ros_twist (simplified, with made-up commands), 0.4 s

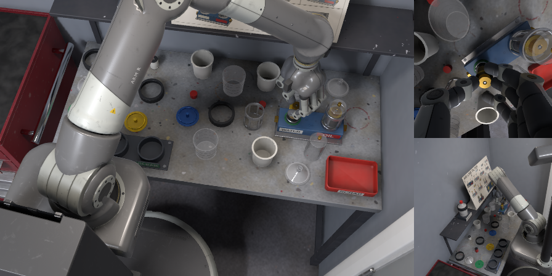R 498 -403 125, -3 -5 -100, -55 -83 6, 19, tips 0 -19 175, 30 10 175, 0 24 179, -30 10 175. Base. Camera -183 -330 1199, 43 12 -90, 24 -97 -1

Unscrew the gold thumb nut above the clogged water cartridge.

twist: {linear: {x: -0.006, y: 0.001, z: 0.000}, angular: {x: -0.01, y: 0.00, z: 2.03}}
gripper: {position: 0.004}
thumb: {thumb_x: 0.000, thumb_y: 0.000, thumb_z: 0.000}
index: {index_x: 0.000, index_y: 0.000, index_z: 0.000}
middle: {middle_x: 0.000, middle_y: -0.004, middle_z: -0.002}
ring: {ring_x: 0.000, ring_y: -0.003, ring_z: 0.000}
cmd_vel: {linear: {x: 0.000, y: 0.000}, angular: {z: 0.000}}
